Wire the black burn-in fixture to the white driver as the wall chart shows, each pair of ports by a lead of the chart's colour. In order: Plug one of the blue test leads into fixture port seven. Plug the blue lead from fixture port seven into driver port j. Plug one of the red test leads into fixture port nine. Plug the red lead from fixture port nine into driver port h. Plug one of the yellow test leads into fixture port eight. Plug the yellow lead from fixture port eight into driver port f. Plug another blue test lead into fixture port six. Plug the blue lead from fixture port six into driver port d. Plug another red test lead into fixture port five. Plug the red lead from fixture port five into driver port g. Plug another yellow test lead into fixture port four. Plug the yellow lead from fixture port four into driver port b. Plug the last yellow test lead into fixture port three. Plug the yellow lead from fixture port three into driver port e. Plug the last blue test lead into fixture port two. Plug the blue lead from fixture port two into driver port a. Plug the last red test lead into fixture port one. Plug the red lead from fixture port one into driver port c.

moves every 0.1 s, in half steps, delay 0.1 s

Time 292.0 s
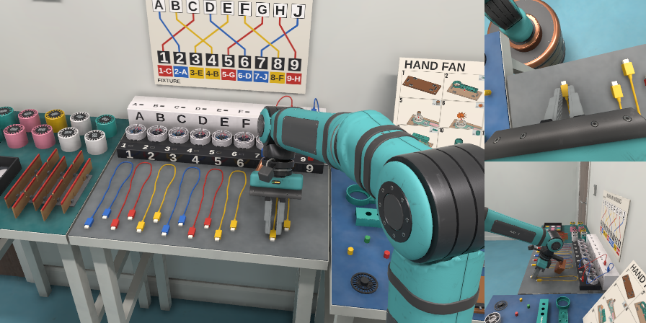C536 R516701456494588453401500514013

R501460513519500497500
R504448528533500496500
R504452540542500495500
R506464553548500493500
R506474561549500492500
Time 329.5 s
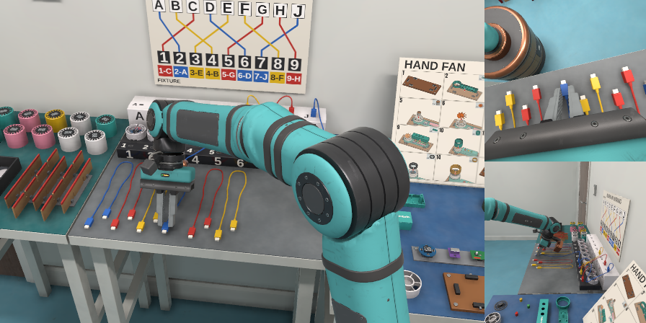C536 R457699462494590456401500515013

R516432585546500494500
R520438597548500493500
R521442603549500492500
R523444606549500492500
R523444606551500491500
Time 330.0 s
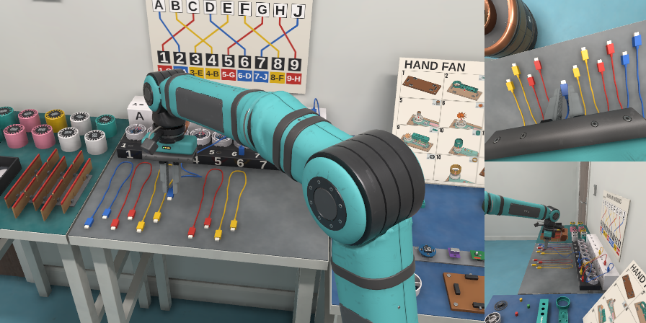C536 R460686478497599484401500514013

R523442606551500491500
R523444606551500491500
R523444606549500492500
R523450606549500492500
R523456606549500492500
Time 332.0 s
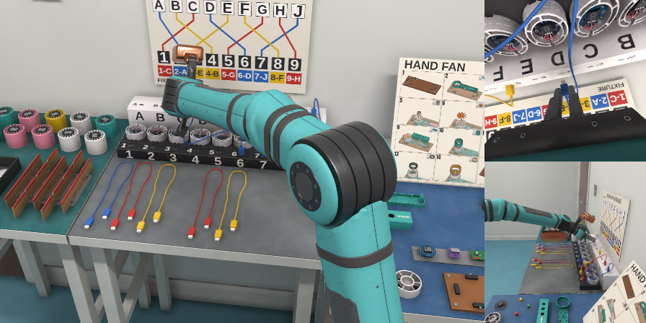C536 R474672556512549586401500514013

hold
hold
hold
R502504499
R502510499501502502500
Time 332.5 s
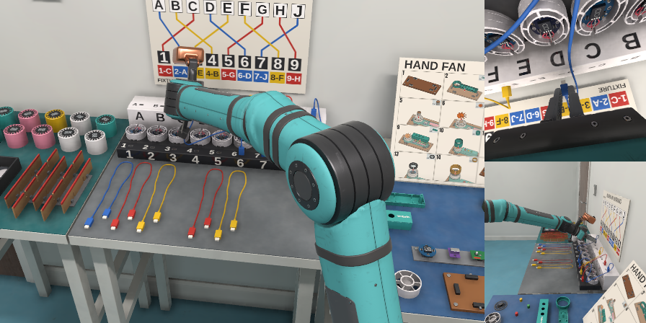C536 R474673557512548587401500514013

R502514499
R501516497
R501514497500500500500
R501514497
R502516499
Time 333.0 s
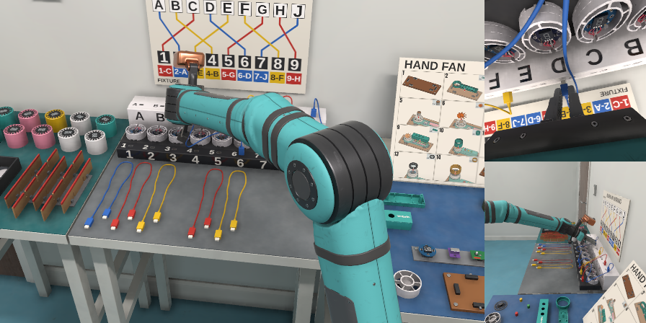C536 R474676557512547587401499514013

R502518499
R502524499
R502532499
hold
R502524499
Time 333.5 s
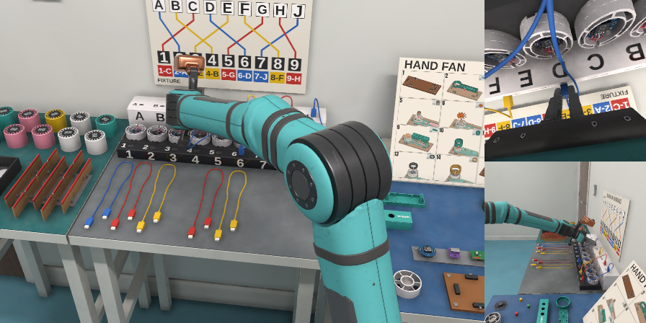C536 R474678556512546588401499514013

hold
R502522499
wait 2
R502508499
R502498499
R502494499
hold
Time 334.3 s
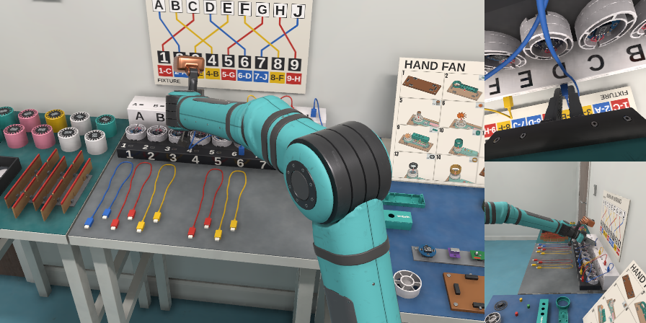C536 R474678556512546588401500514013

hold
hold
R502494499500500500511
hold
R501496497
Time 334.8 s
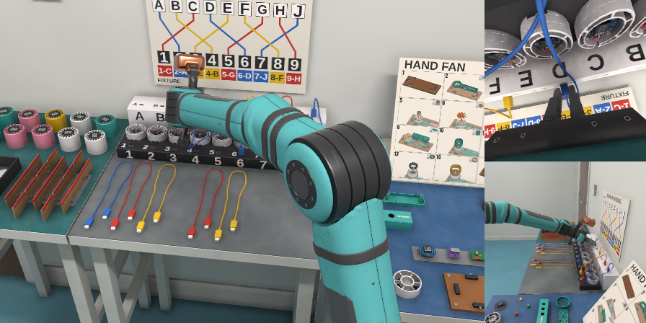C536 R474678557512548587401500514024

hold
R501496494498500501500
R498492478491500501500
R494484454481500503500
R489476424468500506500
R484468401459500507500
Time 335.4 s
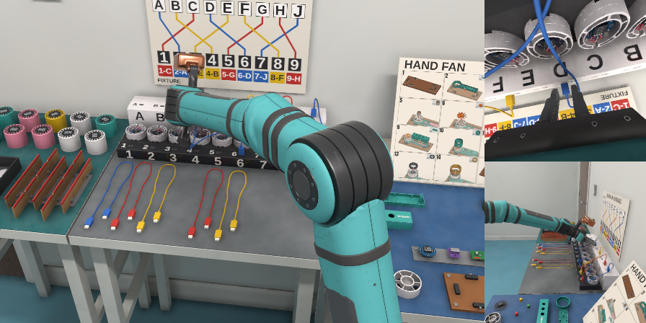C536 R474677554512551585401500514024

R482468388453500509500
R481470382451500508500
R482478380449498509500
R485488381449498509500
R492500384446498509500
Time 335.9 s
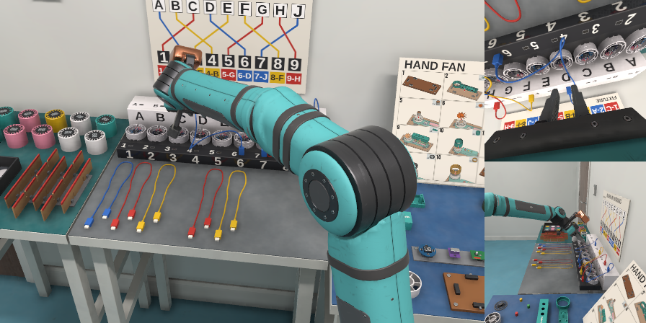C536 R471672534510573567401500515024

R494508387448500508500
R498516390448500508500
R499522391448500508500
R501524390449500509500
R503524391449500509500
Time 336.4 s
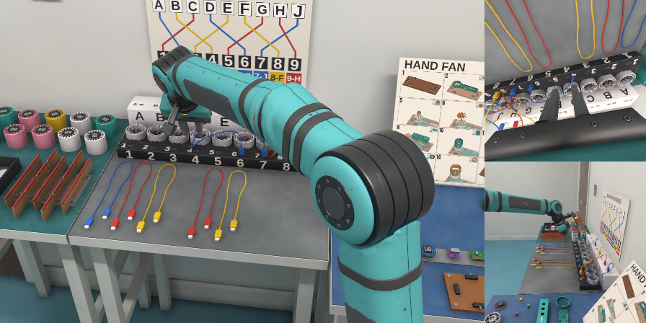C536 R470674512505592539401500514024

R502522389448500508500
R503522391448500508500
R503524391448500508500
R502522392448502508500
R503522391448502508500
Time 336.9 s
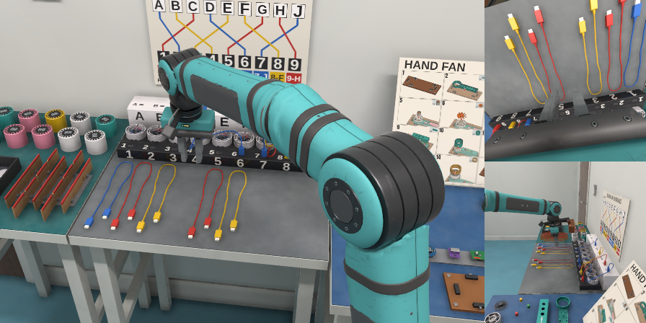C536 R470679492500600506401500513024

R502520392448502508500
R503520391448500508500
R502520392448500508500
R503530398452500507500
R502542411457500507500
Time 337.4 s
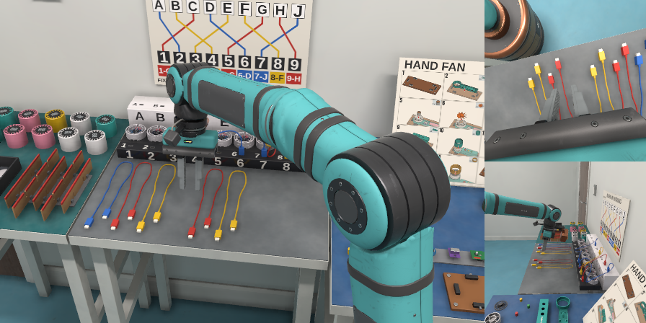C536 R471683471495596472401499514024

R503554438469500503500
R503558465
R503546486
hold
hold
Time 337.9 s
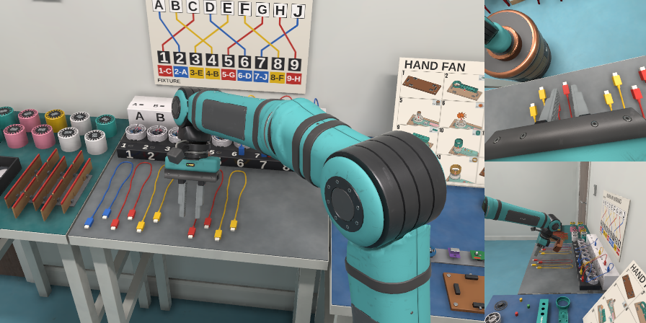C536 R471692459493588453401500514024

hold
R502498499
hold
R502500499
R502516499
R502532499
R502542499
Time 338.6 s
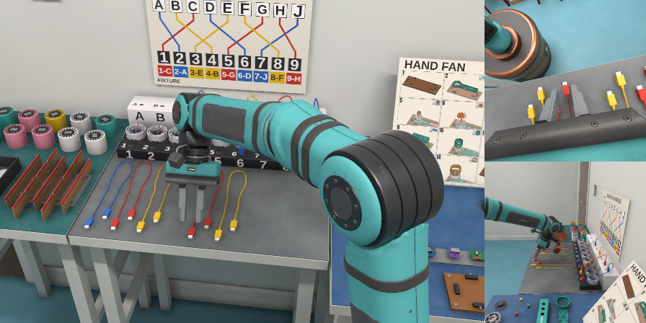C536 R471695459494588453401500514024

R502540499
hold
R502512499
hold
R501500497501500502476
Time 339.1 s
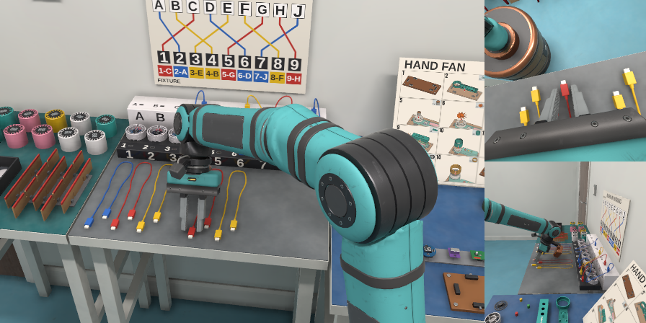C536 R471701459494588453401500514024

hold
hold
hold
R500494500502500499500
R502478506511502498500
R503460515521502496500
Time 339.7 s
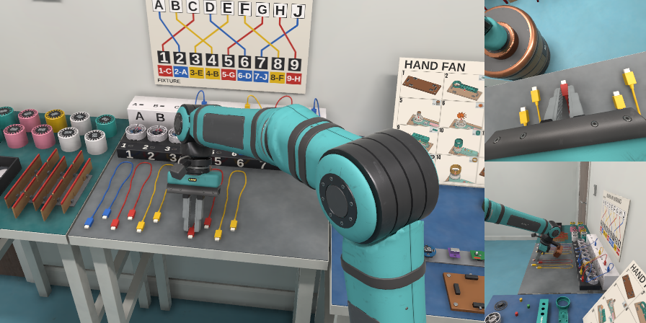C536 R471701459493588454401500514013

R505450530533500496500
R507452543541500493500
R506464558545500492500
R506474565549500492500
R507478569549500492500
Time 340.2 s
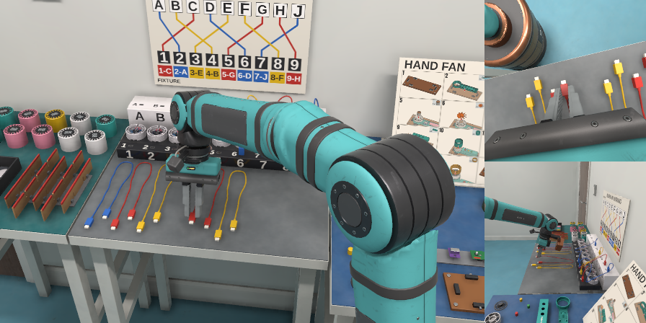C536 R472694465496596472401500514013

R508480571549500492500
R509480573549500492500
R509480573551500491500
R509480573552500492500
R509478573552500492500
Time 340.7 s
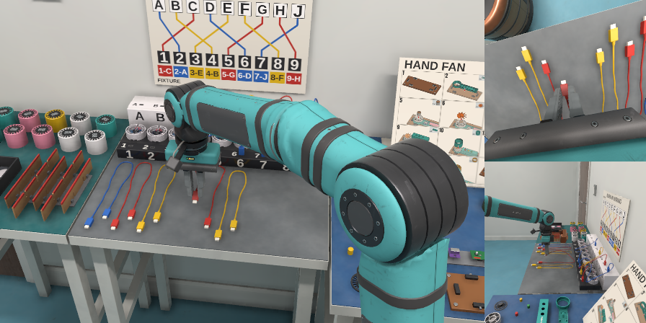C536 R473690479501600504401500514013

R509478573551500494500
R509478573549500492500
R508476571549500492500
R508476571551500491500
R508474571551500491500
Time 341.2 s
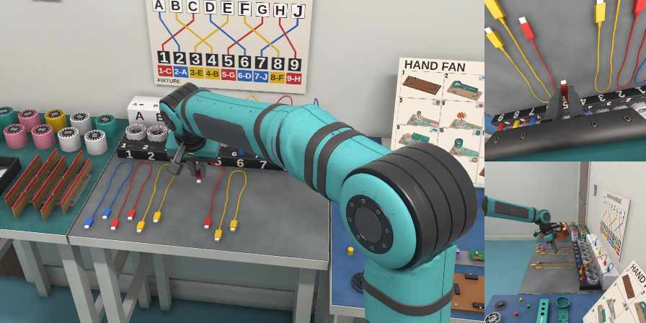C536 R474687493505593536401500515013

R508474571551500491500
R509476570549500492500
R513480568549500492500
R520488568548498493500
R526500566545498492500
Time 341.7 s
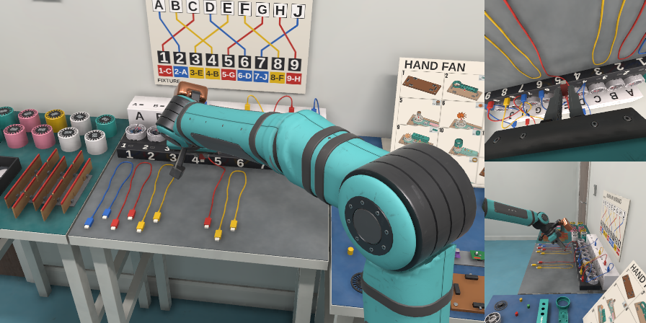C536 R475682507510576565401500515013

R533512567542498495500
R540522565539500494500
R540526558534500494500
R535522547528500496500
R524514530
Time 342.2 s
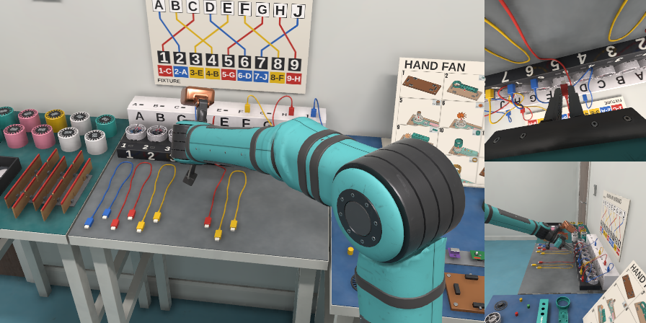C536 R481685521512555583401500514013

hold
R505500504504500500500
R503498501
hold
R502498499
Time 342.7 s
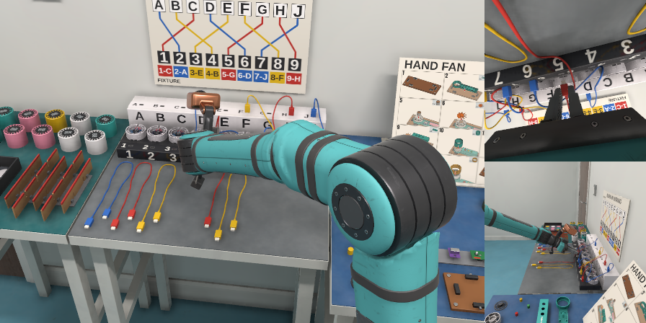C536 R484686524512548587401500514013

hold
R503504498
R503510498
R503514498
R502516499
R502514499
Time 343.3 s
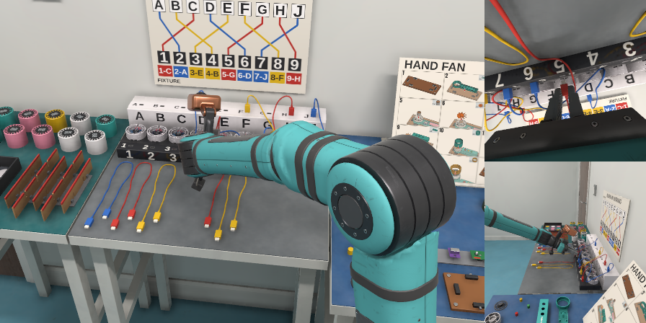C536 R484688524512547587401500514013

R501516497
R501516497
R502518499
R502524499
R502532499
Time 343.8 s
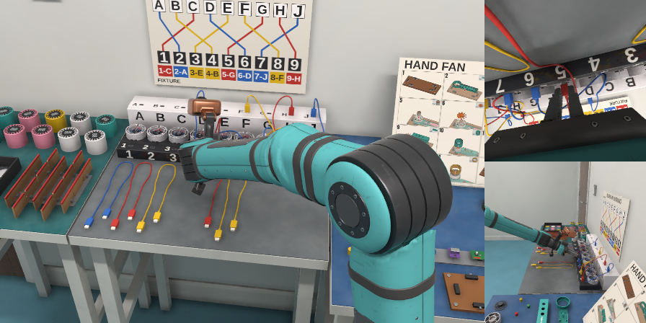C536 R484690524512546588401499514013

R502532499494500499500
hold
hold
hold
R502508499
R502496499
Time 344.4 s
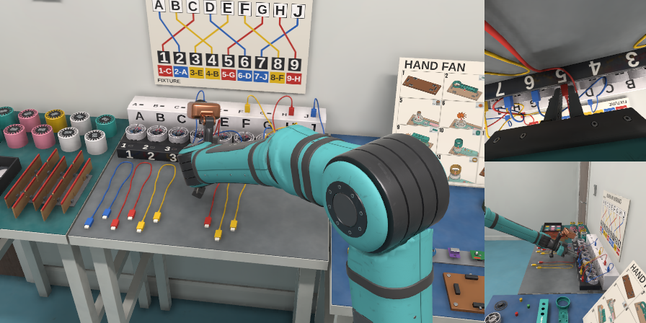C536 R484692524512545589401500514013

R502494499
hold
hold
hold
hold
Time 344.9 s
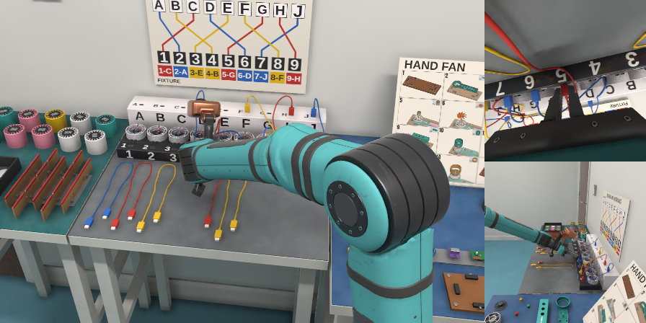C536 R484692524512548587401500514013

hold
R502494499500500500511
hold
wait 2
R500496488496500500500
R497490466487500501500
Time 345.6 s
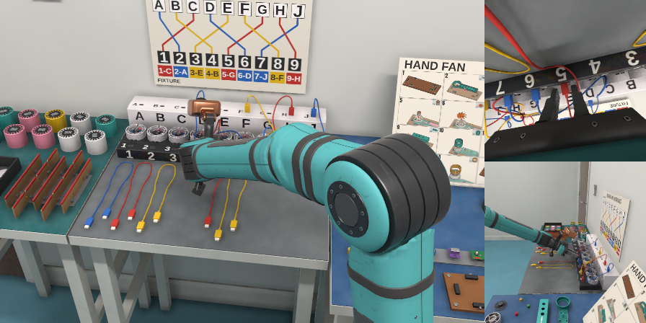C536 R484691524512548587401500514024

R494484447474500505500
R492484432464500507500
R491488430455500508500
R491492434452500507500
R492496436451498508500
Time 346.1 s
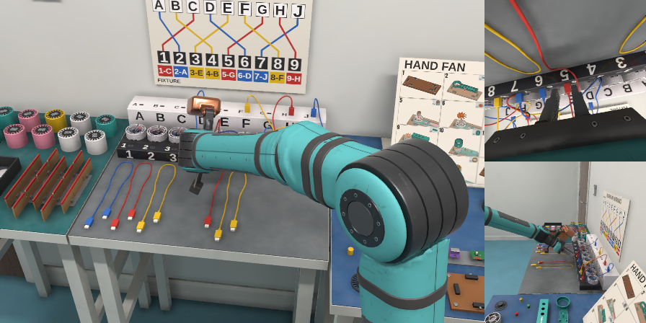C536 R484690516512561578401500514024

R493498438449498509500
R493498438449498509500
R493496438449500509500
R493496438449500509500
R495496437449500509500
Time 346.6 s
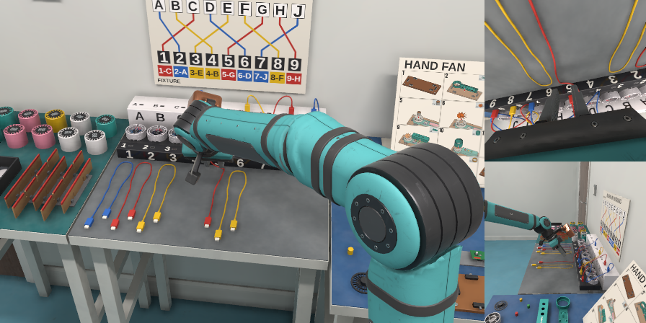C536 R482689504508584554401501514024

R495494437449500509500
R495494437448500508500
R493492438448500508500
R495492437448500508500
R496492438451500508500
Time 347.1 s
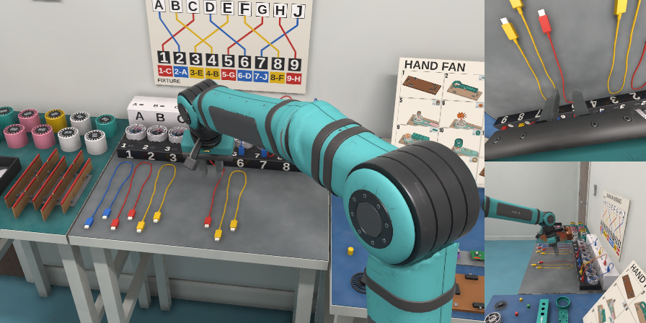C536 R481689492503597522401500513024

R496490438451500508500
R496490438451500508500
R495488437448500508500
R495488437448500508500
R498486437448500508500
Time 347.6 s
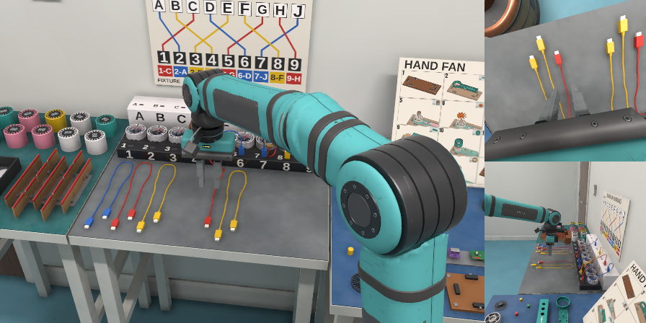C536 R480687480499599489401500513024

R497496440449500506500
R498508444454500506500
R498526456463500505500
R500544471
R502544484
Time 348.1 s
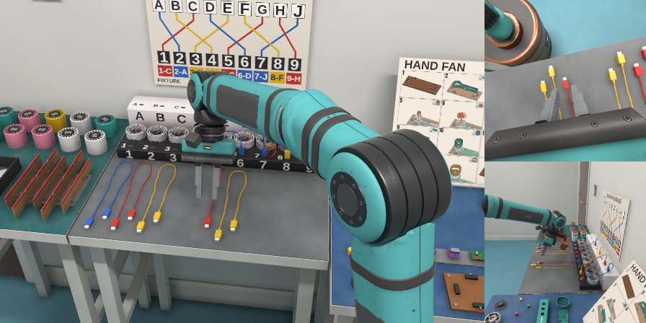C536 R480687469495591458401500513024

R502532492496500500500
hold
hold
hold
hold
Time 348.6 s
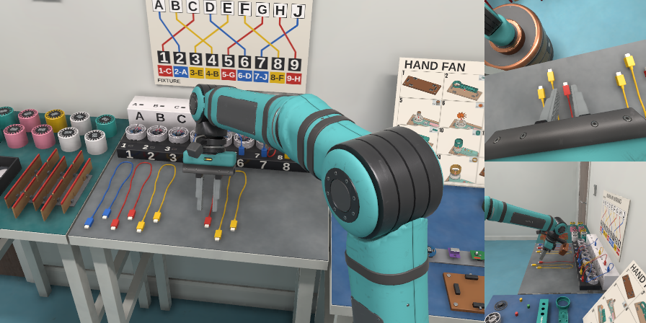C536 R480694467494588453401500513024

R500516500
R500532500
R500544500
R502540499
R501526497
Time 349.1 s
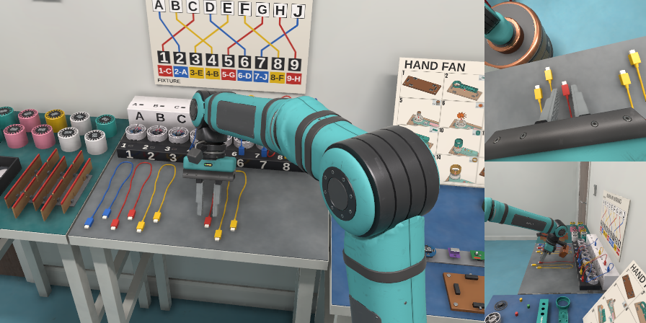C536 R480698467494588453401500513024

R501512497
hold
R502498499500500500476
R502498499
hold
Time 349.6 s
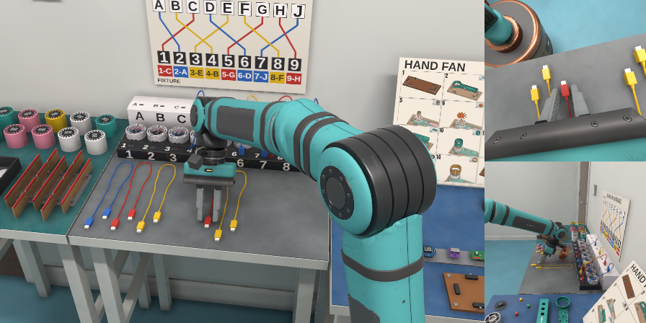C536 R480701467494588453401500513015

hold
R500494500502500499500
R502474511511500498500
R507452522521500496500
R515432538533500496500
R525426553542500495500
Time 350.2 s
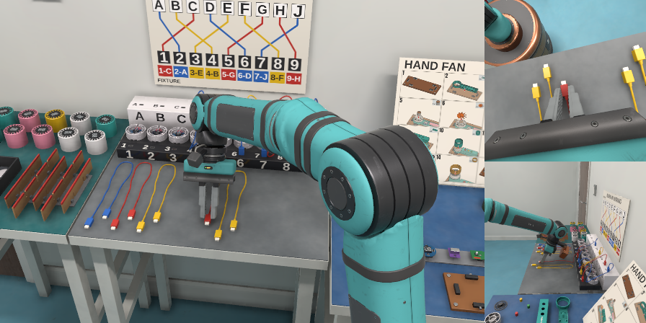C536 R480699469495590457401500513013

R532430565546500494500
R539436575548500493500
R541442578549500492500
R544444579549500492500
R545444581549500492500
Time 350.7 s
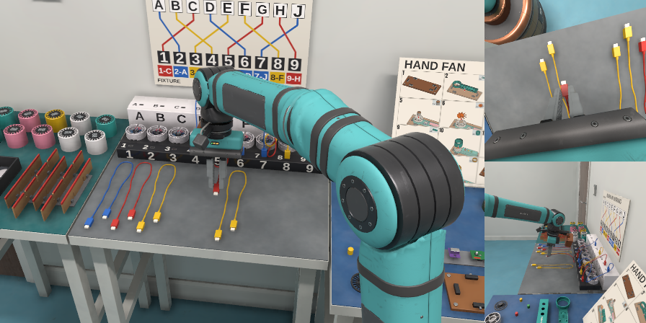C536 R485686481498599484401500513013

R545442581549500492500
R545442581552500492500
R543446582552500492500
R544452583552500492500
R545456585549500492500
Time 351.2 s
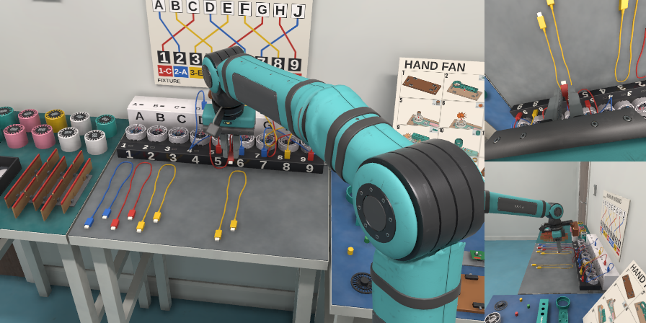C536 R494675497503599517401500513013

R547464588549500492500
R547472591549502492500
R546480594551502491500
R546488594551500491500
R547492596551500491500
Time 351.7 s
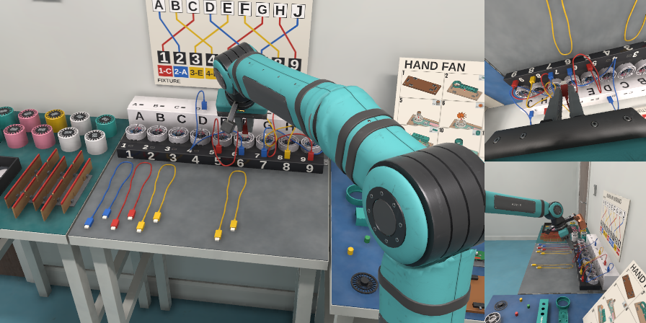C536 R502669514507588548401500514013

R550494596551500494500
R548496597551500494500
R546502597548500493500
R545514595545500492500
R541522593541500493500
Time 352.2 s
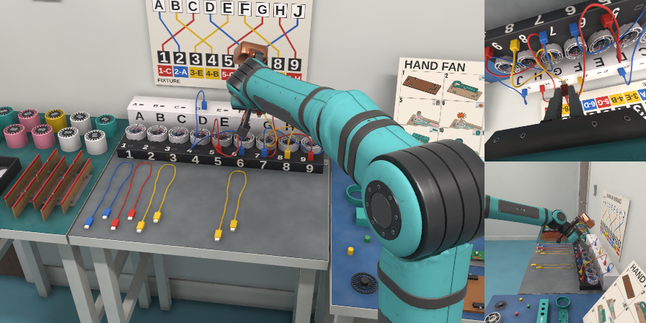C536 R511668534511567574401500514013

R533528581534498494500
R528526565527498497500
R517516541518498498500
R509508521509500499500
hold
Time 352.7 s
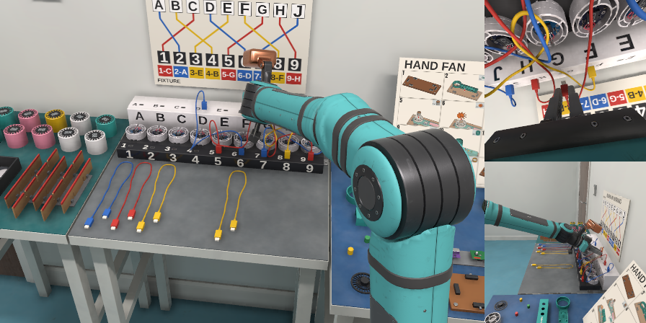C536 R517672549512549586401500514013

hold
hold
R502504499
R502510499
R502516499
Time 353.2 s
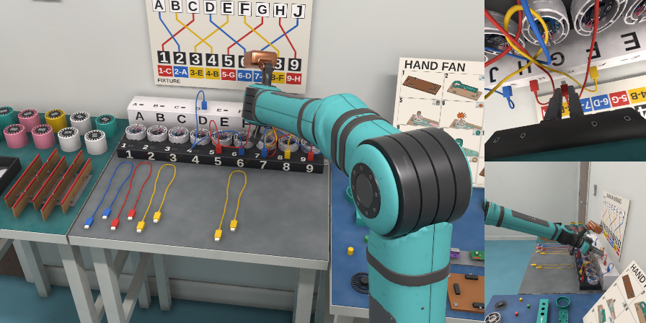C536 R518673550512548587401500514013

R501516497
R501516497
R501516497
R501516497
R501518497
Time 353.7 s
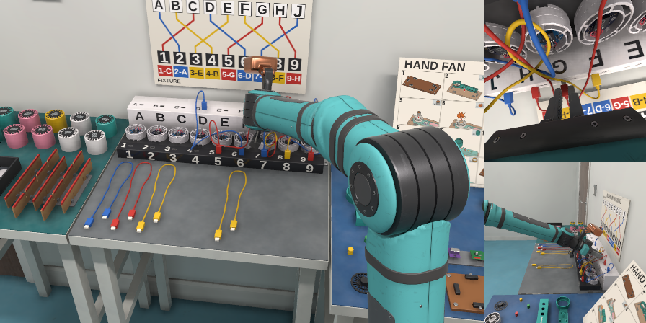C536 R518677550512548587401500514013

R499524498
R499532498
R502532499
hold
R502520499
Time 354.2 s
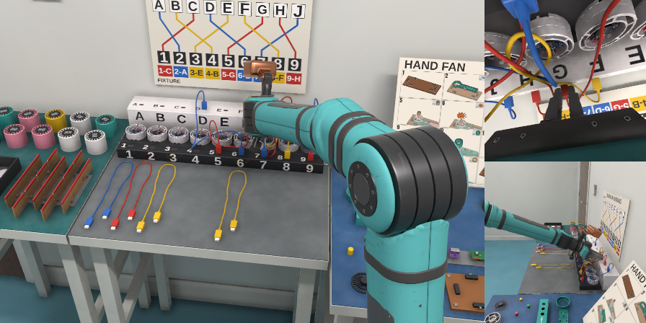C536 R518678550512545588401500514013

hold
hold
R502506499
R502496499
R502494499
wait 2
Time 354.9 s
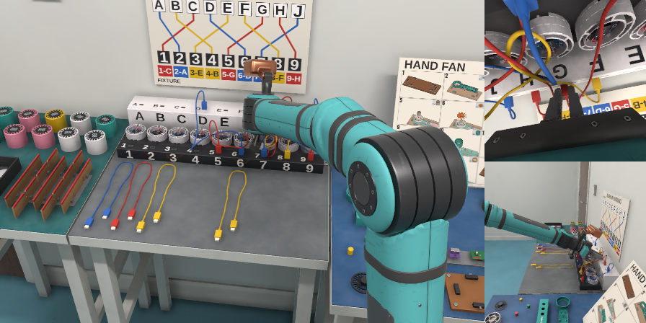C536 R518678550512547587401500514013

hold
hold
R502494499502500499511
hold
hold
R501496497500500500500
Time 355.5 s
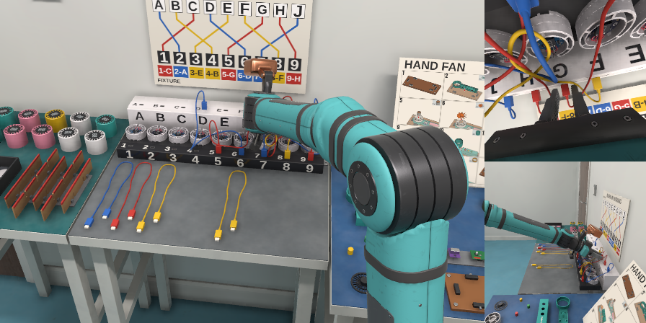C536 R518678550512547587401500514024

R499492487494500502500
R496486464485500503500
R491478439474500505500
R486474416466500506500
R481470400459500507500
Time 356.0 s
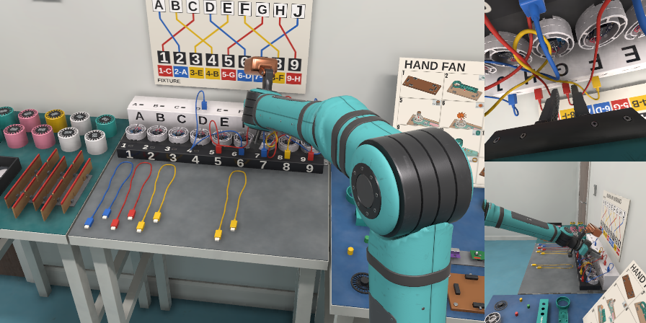C536 R518677547512552584401500514024

R478472388453500509500
R475474383451500508500
R470482384449498509500
R467490386449498509500
R462502389449500509500
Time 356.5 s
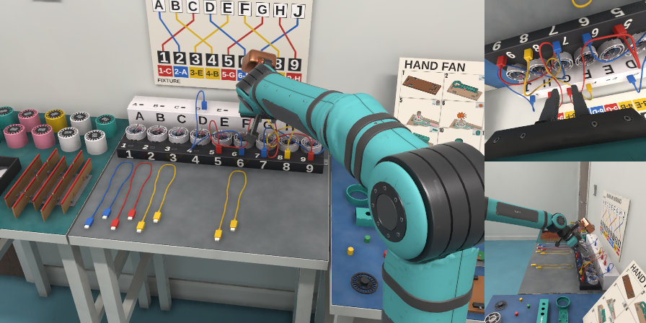C536 R514672526510575566401500514024

R458512391448500508500
R456518395448500508500
R455522398448500508500
R455524398448500508500
R455524398448500508500
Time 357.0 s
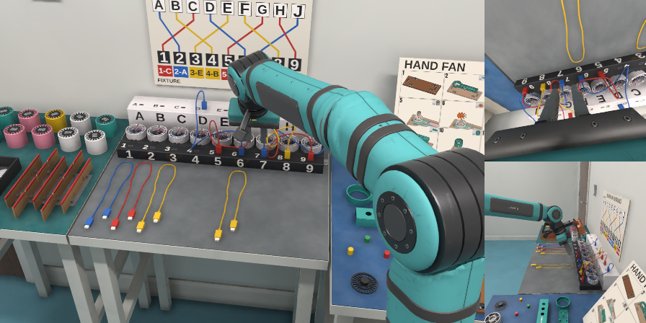C536 R507674506505593537401500514024

R455524398448502508500
R455524398449502509500
R455522398449502509500
R455522398449500509500
R455520398448500508500
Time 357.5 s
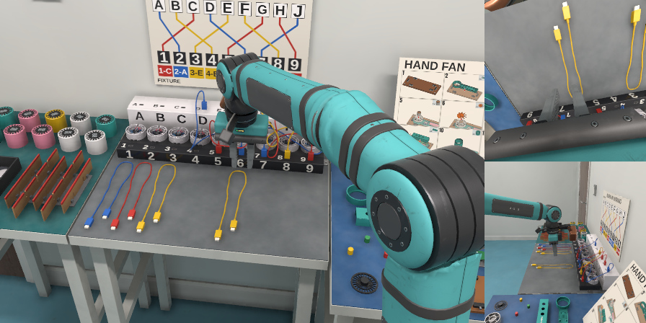C536 R498679486500600504401500514024

R455520398448500508500
R455520398448502508500
R458524401448502508500
R462534408452502507500
R468546425460500504500
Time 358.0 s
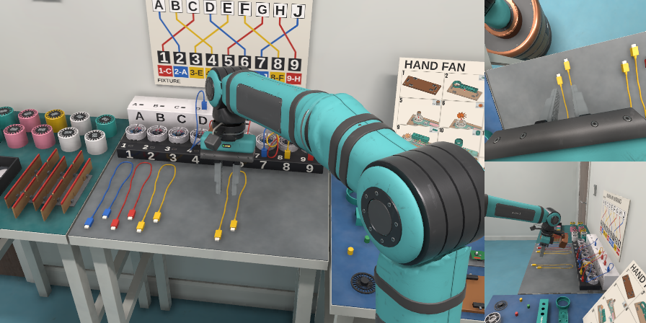C536 R490683467495595470401500514024

R480556451473500503500
R490556473
R498540489
hold
hold
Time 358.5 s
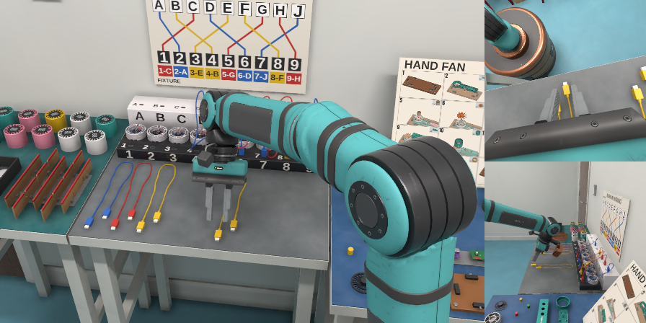C536 R486693457494588453401500514024

hold
hold
R502516499
R502534499
R502544499
R502540499
